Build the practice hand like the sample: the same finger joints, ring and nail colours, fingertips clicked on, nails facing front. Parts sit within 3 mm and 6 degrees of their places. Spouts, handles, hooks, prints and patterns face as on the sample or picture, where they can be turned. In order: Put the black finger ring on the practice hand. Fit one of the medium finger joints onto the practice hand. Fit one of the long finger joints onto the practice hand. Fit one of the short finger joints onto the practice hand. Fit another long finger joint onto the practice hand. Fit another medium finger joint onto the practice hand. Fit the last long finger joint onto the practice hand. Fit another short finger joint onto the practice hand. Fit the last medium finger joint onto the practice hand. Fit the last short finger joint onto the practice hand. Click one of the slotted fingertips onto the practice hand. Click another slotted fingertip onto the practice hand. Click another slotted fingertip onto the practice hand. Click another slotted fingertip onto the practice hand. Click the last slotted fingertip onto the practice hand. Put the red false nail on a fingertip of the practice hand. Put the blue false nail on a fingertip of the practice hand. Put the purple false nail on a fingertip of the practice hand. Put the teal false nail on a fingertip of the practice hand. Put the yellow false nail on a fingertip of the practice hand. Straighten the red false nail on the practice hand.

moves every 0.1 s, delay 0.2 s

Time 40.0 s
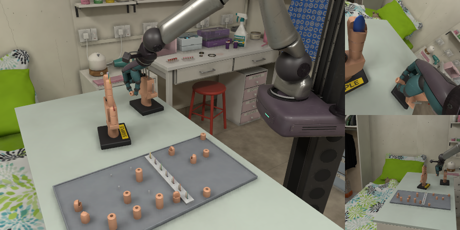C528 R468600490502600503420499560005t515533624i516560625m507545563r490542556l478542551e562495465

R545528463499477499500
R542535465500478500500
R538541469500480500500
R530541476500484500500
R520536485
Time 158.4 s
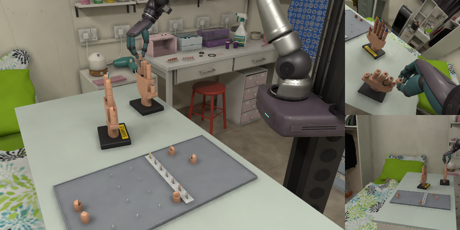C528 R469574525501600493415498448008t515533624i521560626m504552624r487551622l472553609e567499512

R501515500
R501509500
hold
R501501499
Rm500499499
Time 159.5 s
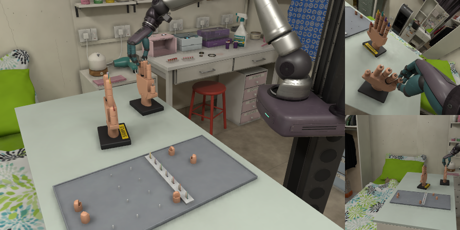C528 R469580524501600493415498448007t515534624i522560626m504552624r487551622l472553609e566500514

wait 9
Rt502508498i499491497
R501500500t501503499i500497499
Rt500499500i500501500m500501500r500501500l500501500
Rt500497500i500503500m500503500r500503500l500503500
Rt500495500i500505500m500506500r500506500l500506500
Rt500491500i500508500m500513501r500512500l500515500
Rt500495500i500505500r500509499
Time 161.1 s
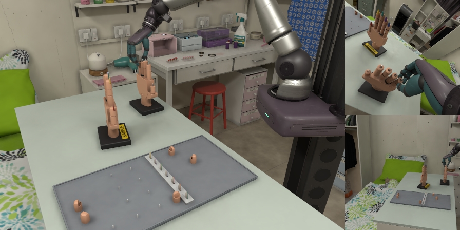C528 R469580525501600493415498448010t515532624i522562626m504553624r487552622l472554609e566500514

Rt500498500i499502499r500510500
Ri499499499m500503500l500504500
hold
Ri500499500
R501498500
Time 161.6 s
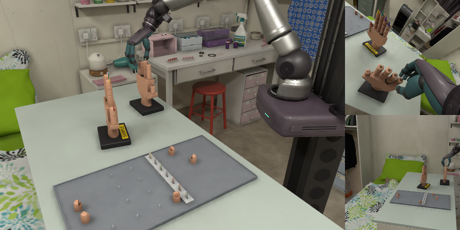C528 R469580525501600493415498448026t515526624i521567625m504566625r487567622l472569609e566500514

R501497500
R501491500
R501484499
R501477499
R501474498
R501479498
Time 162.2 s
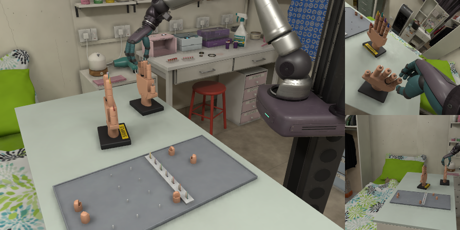C528 R469577525501600493415498448025t515526624i521567625m504566625r487567622l472569609e567499513

hold
hold
hold
hold
Ri500502500
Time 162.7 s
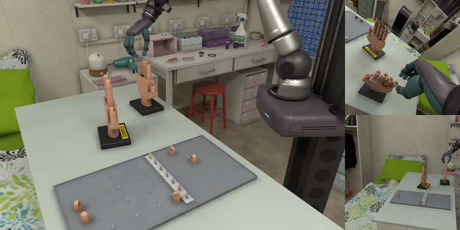C528 R469571524501600493415498448025t515526624i521567625m504566625r487567622l472569609e568498512

Rt500492501i499510502m500492495r500496498l501499500
Rt500479502i497524502m501480478r501482486l503488496
Rt500468500i495533499m502477461r502473467l506475482
Rt500469497i495528496m502487459r502479456l506472464
Rm501496471r502490462l504481458
Rr501499480l501494469
Rm500500495l500499487
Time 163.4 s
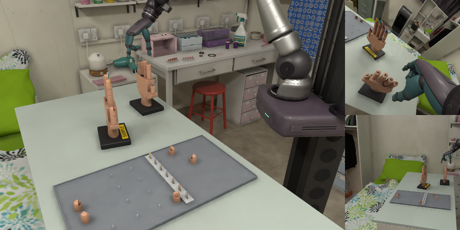C528 R469571524501600493415498448064t515494624i516602625m506543583r490540583l479541583e568498512

Ri500501500r500500498l501500497
Rr500501496l500501498
Rr500500498l500500498
Rr500500498
Rr500500498l500500499
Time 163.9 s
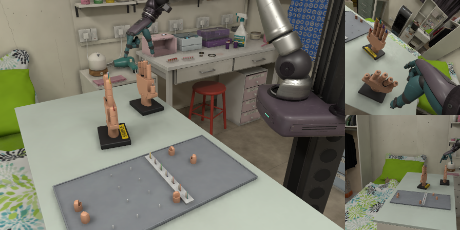C528 R469571524501600493415498448072t515488623i515606623m506544574r490540569l479538562e568498512

Rt500506502i500494502l500501499
R501491497500499501500t501516501i500482499
R500480492501498501500t500517498i500484499
R498470477503497502500t500513496i500488495
R496465458505495503500t500510489i501488483
R495469439507493505500t501510485i501489485
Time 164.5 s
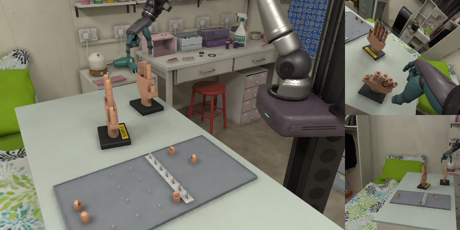C528 R469569523501600493415497447050t515502624i515590624m506544574r490540566l479539559e568497511

R494476426509491506500t501510487i501490489
R493486420510490507500t501512492i501491497
R493492418510489508500t501510497i501494499
R493498418510489508500t501505499i501495500
R493502417509489509500i500496500
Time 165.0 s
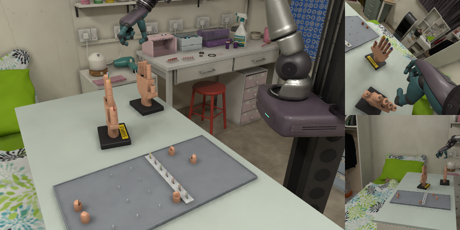C528 R465558498494600505422498438023t516520607i517572608m506544574r490540566l479539559e573491498

R493506417509490509500i500496500
R493508418509490509500t500501500
R493510418508490509500t500503500
R494513419508489509500t499500500
R494515419508489510500t500503499i501496499m500500499r500500499l500500499
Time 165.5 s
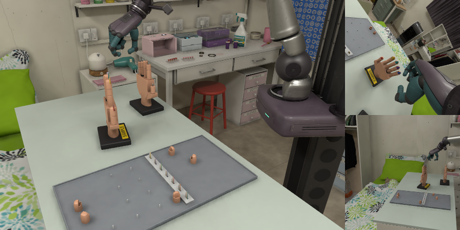C528 R461559468482597515431499428017t517523606i517567608m506544574r490540566l479539559e573489489

R494517420507489510500t500500499i500499500m500500501r499500500l501500500
R494519421507490510500t500503499i500497499m500500499r500500499
R493521421507490510500t500501500i499502500m500500501r500500501l500500501
R493523422506490511500
R494525422506490511500
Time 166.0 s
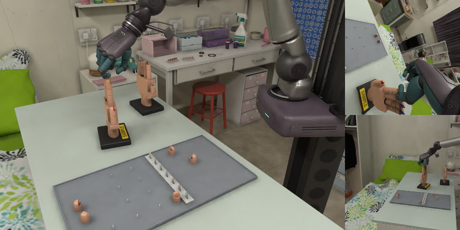C528 R457566432466591523444500417013t517526605i518565607m506543574r490540565l479539559e565492475

R495528424505490511500
R495530425505490511500
R495534427505490511500
R495537428505490511500
R495541430504491511500
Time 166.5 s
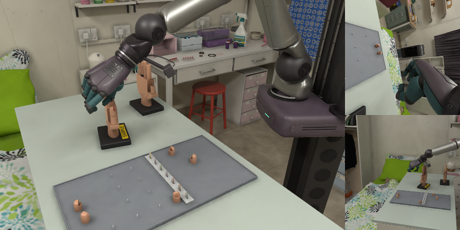C528 R454576404452584524454500411013t517527606i517567607m506543575r490540566l478539560e559498460

R495545433504491510500
R495550438503492510500
R496556445503492509500
R497557457502494507500
R499554470501495505500
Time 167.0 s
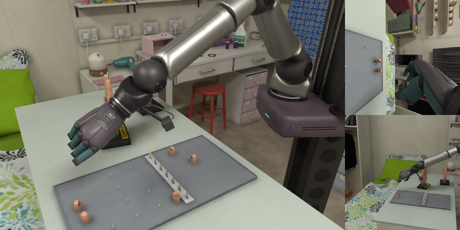C528 R450595373437574522467500406013t517527606i517567607m506543575r490540566l478539560e554517432

R500544484
R501533493500499502500
R501519498
R501509500
hold
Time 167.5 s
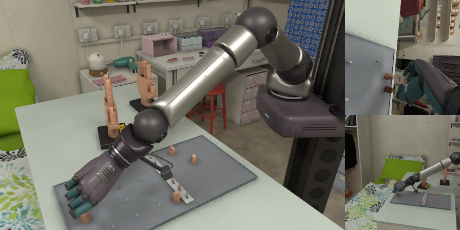C528 R449613363432570520472500404013t517527606i517567607m506543575r490540566l478539560e553529422

hold
hold
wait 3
R500498502
hold
hold
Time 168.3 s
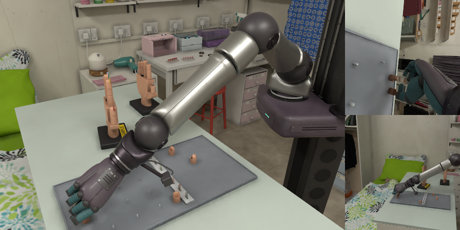C528 R449616362431570520472500404013t517527606i517567607m506543575r490540566l478539560e553531420

R501499502
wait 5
R501503500
R501507500500501500500
R502512500
R501514501t501504500i501495500
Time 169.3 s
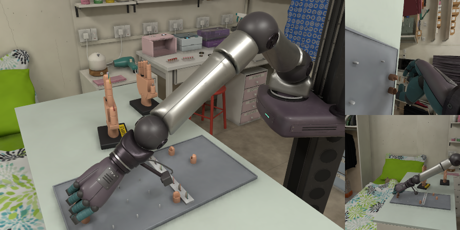C528 R449616363431570520472500404013t517527606i517567607m506543575r490540566l478539560e553532420

R501514501
R501513502
R501509501t500503500i500495500
hold
Rt500501500i500499500
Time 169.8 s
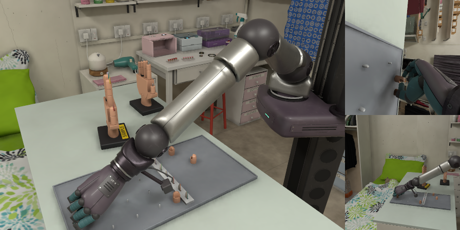C528 R449622363432570521471500404007t518531606i518562608m506543575r490540566l478539560e554535417

R501500501t500500499i500498498m500500499r500500499l501500499
Rt501503498i501496497m500500497r500500497l501500497
Rt501506497i501493496
Rt501505498i501494497m500500497r500500497
Rt501506498i501492497m500500497r500500497l501500497
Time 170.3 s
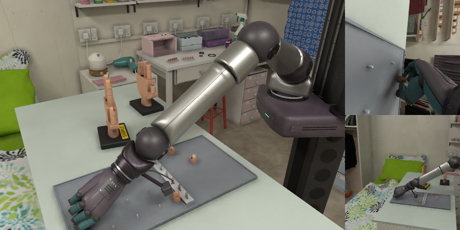C528 R449623363432570521471500404005t517531605i518560607m506543573r490540565l479539559e554536417

R501495501m500500497r500500497
R501488501m500500497r500500497
R502476507500501500500t501506497m500500497r500500497l500500498
R504464518500503500500
R508457535500505500500m500500497r500501497l500500498
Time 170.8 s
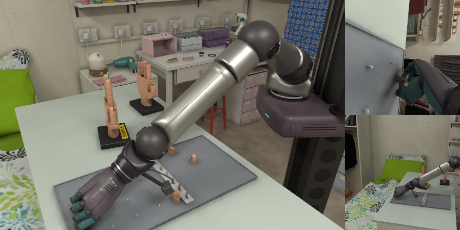C528 R449621363432570521471500404005t518532607i518560608m506543568r490540560l480539555e554534418

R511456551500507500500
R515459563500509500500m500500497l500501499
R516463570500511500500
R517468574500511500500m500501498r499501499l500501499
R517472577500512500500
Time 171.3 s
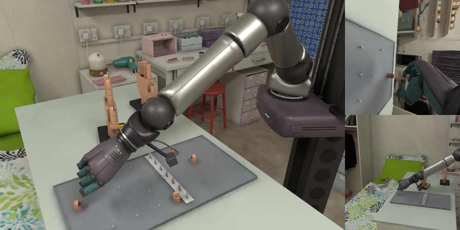C528 R453605379433570526463500407005t518532606i518560608m506544564r491541557l479540552e563516425

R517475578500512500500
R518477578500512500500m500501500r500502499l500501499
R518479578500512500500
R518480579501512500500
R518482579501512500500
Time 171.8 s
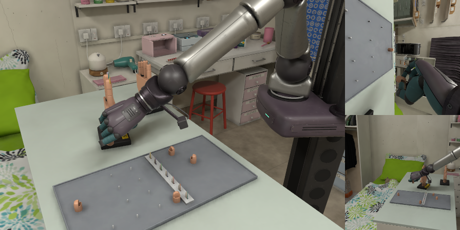C528 R460595410438570536449499414005t518532606i518560608m506545563r490542556l478541551e573502434

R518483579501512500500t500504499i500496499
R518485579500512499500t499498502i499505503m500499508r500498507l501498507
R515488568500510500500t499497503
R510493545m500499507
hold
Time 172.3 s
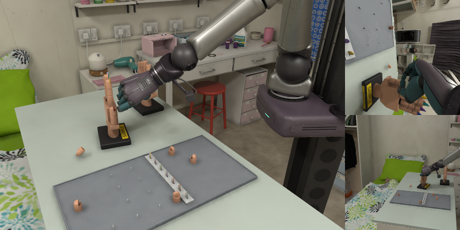C528 R467588442445570546436500423000t518538604i519555606m506544566r490542559l479540554e580493444

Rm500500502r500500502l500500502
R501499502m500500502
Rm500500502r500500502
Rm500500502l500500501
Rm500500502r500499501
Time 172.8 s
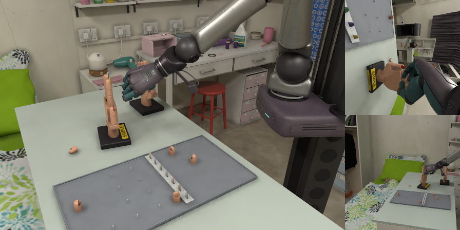C528 R469587450447570548433500426001t517535606i518558607m506544572r490541564l479539559e581493446

R502499495499502499500t500490501i499511500r500499501
R505499484497505498500
R505501469494512496500t500491501i499509500
R503503454491521493500t499497499
R498505445487530491500t500499499
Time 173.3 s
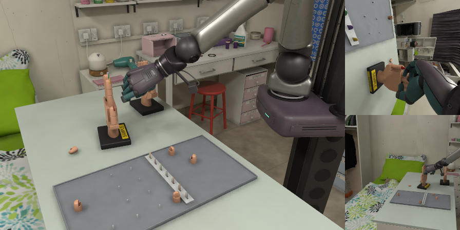C528 R470587446451572549429499429015t517526607i517569608m506544574r490540566l478539560e583494442

R492508443483535490500
R485511447481537491500
R478515454479538493500
R471519461479538495500
R465523467478538498500
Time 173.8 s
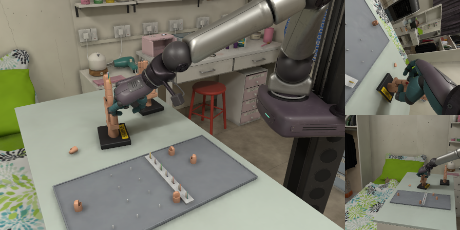C528 R467591425484587546405498469016t517525606i517569608m506544574r490540566l478539560e581509421

R457526475478538500500
R450530483478538503500
R443534494479537505500
R439537507481535506500
R438538521483530507500
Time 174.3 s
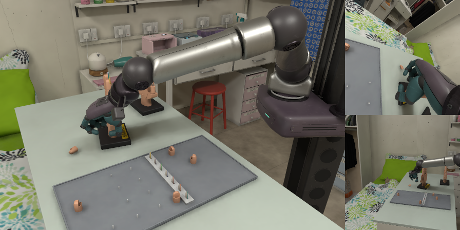C528 R449603414502598521403497523016t517525606i517569608m506544574r490540566l478539560e561532413

R441537536487524507500
R450532546490518506500
R461525550494511504500
R473519544496506502500
R484515532
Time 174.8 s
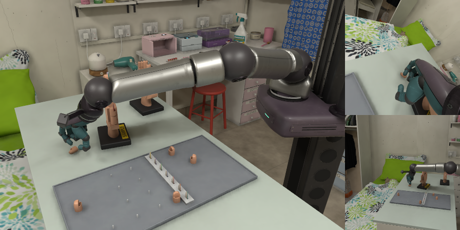C528 R426617426498600503416497554016t517525606i517569608m506544574r490540566l478539560e539551425

R492511519499501501500
R498506510
hold
hold
hold
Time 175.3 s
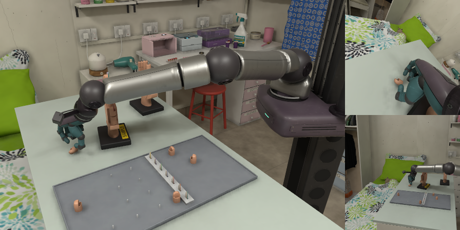C528 R422622435497600502418497556016t517525606i517569608m506544574r490540566l478539560e535554429

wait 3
R500502501
R500506501
R501511501500500499500
R501513501t500506500i500494500
R501513501t500505500i500499500
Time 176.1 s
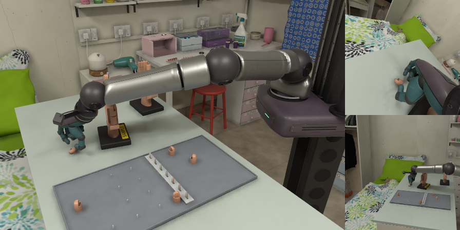C528 R422624434497600502417497556016t517525606i517569608m506544574r490540566l478539560e535555429

R501511502t500504499i500497499m500500499r500500499l501500499
R501507501t500502500i500495500m499500500r500500501l501500500
Ri500495500
Rt500501501i500496501m500500501r500500501
Rt500498500i500499500
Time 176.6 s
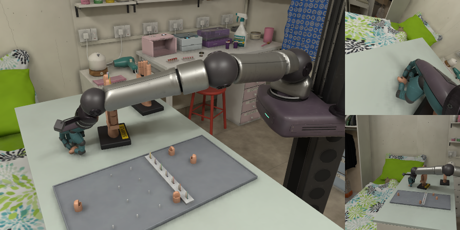C528 R422628435498600502417497556008t517530606i518564608m506543574r490540566l479539559e534557430

Rt501501499i501497498m500500499r500500498l500500499
Rt501505497i501494496m500500497r500500497l500500497
Rt501507497i501493496
Rt500507498i501493498m500500497r500500497
R501495501m500500497r500500497l501500498
R501488501i501493498m500500497l501501498
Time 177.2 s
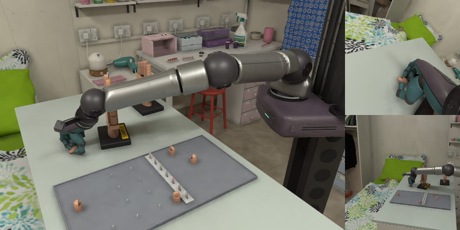C528 R422628435498600502417497556006t518531605i518562607m506543571r490540563l479539557e534558430

R504482494m500500497r500500497l501501498
R509478482t501507497i501493497m500500497r500500497l500500498
R519474468
R530470457t501508497i501492497m500500497r500501497l500500498e527483472
R542467455500501500500
